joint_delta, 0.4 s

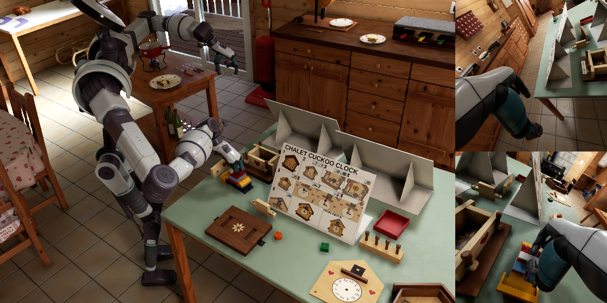R joints 50 53 -68 125 21 -101 122, 536 -237 82, 10 12 -99, 56 -83 -4, 2, tips 25 41 133, 28 72 135, 9 55 81. L joints 100 77 -88 127 67 -61 41, 578 300 351, 0 -1 -100, -97 26 0, 46, tips 21 -12 153, 21 -104 154, 8 -54 93. Torso joints 552. Base. Camera 446 -1797 1295, 3 82 -58, 99 -10 -9

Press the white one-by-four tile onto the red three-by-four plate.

R504498493491509502508498t500502499i500498499m500500500 Lt500500500i500500500m500500500
